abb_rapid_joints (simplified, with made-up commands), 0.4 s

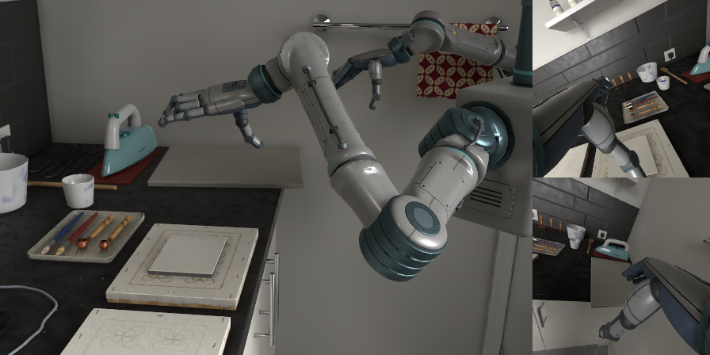R joints 103 56 105 130 54 76 -130, 465 -11 1136, 12 39 -91, 95 23 22, 93, tips 15 -10 122, 21 103 119, 4 105 123, -13 105 119, -28 102 98. L joints 125 116 92 136 29 103 -149, 406 460 1136, 40 0 -92, -64 -71 -28, 93, tips 14 37 105, 21 -131 99, 4 -132 103, -13 -132 99, -32 -124 77. Torso joints 787. Camera -422 1135 1422, 68 -66 -32, -70 -71 1
T_ROB_R: MoveAbsJ [102.6,56.5,104.7,129.6,53.6,76.4,-129.7], v10, fine, tool0;
T_ROB_R: g_MoveTo 93.1;
T_ROB_R: Set_thumb [14.8,-9.7,122.0];
T_ROB_R: Set_index [21.3,103.4,119.1];
T_ROB_R: Set_middle [3.9,105.1,122.9];
T_ROB_R: Set_ring [-12.6,105.4,119.5];
T_ROB_R: Set_little [-28.4,101.5,98.4];
T_ROB_L: MoveAbsJ [125.2,116.0,91.7,135.6,29.5,103.4,-149.1], v10, fine, tool0;
T_ROB_L: g_MoveTo 93.1;
T_ROB_L: Set_thumb [14.5,36.5,105.2];
T_ROB_L: Set_index [21.4,-130.5,99.1];
T_ROB_L: Set_middle [3.8,-132.0,103.1];
T_ROB_L: Set_ring [-12.7,-132.3,99.0];
T_ROB_L: Set_little [-32.0,-124.0,76.6];
Set_torso [787.1];

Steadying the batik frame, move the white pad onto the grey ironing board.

T_ROB_R: MoveAbsJ [82.9,46.7,107.5,129.0,34.7,67.9,-132.1], v300, fine, tool0;
T_ROB_L: MoveAbsJ [125.2,115.7,92.0,135.3,29.6,103.7,-149.4], v10, fine, tool0;
T_ROB_L: Set_thumb [14.8,36.9,104.6];
T_ROB_L: Set_index [21.3,-130.8,99.6];
T_ROB_L: Set_middle [3.8,-132.6,102.7];
T_ROB_L: Set_little [-31.8,-124.0,76.8];
Set_torso [784.6];
